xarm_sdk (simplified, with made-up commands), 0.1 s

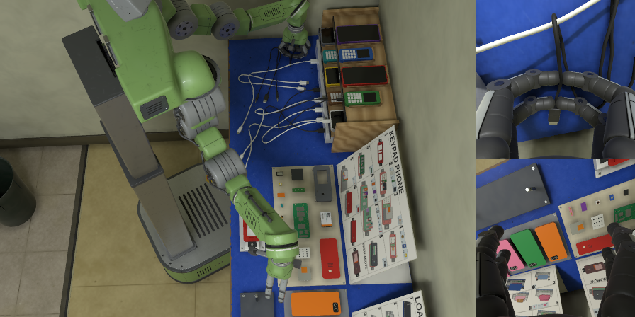R 98 -601 1006, 0 0 -100, 70 71 0, 126, tips 18 -74 147, 18 74 147, -18 74 147, -18 -74 147. L 610 183 797, -3 -4 -100, -71 70 0, 0, tips 18 13 129, 18 -2 129, -18 -8 130, -18 9 130. Base. Camera -124 -968 2527, 17 44 -88, 88 -47 -6
right.set_servo_cartesian([98.2, -600.9, 1006.5, -179.9, 0.1, 135.4])
right.set_gripper_position(850)
right.move_thumb(18.4, -73.9, 146.7)
right.move_index(18.4, 73.7, 146.7)
right.move_middle(-18.4, 73.7, 146.7)
right.move_ring(-18.4, -73.7, 146.7)
left.set_servo_cartesian([609.9, 183.1, 797.5, -179.8, -2.8, -134.8])
left.set_gripper_position(0)
left.move_thumb(18.3, 13.4, 128.9)
left.move_index(18.4, -2.0, 129.2)
left.move_middle(-18.4, -8.1, 129.8)
left.move_ring(-18.4, 8.8, 129.7)
base.move(0.0, 0.0, 0.0)

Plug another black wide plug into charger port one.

right.set_servo_cartesian([98.3, -600.8, 1006.5, -179.9, 0.1, 135.4])
right.move_index(18.4, 73.6, 146.7)
right.move_middle(-18.4, 73.6, 146.7)
right.move_ring(-18.4, -73.6, 146.7)
left.set_servo_cartesian([609.1, 182.8, 796.7, -179.8, -2.8, -134.9])
left.set_gripper_position(4)
left.move_thumb(18.2, 7.1, 126.6)
left.move_index(18.4, 6.2, 124.4)
left.move_middle(-18.4, 3.2, 124.2)
left.move_ring(-18.4, -2.1, 124.1)
base.move(0.1, -0.1, 0.0)
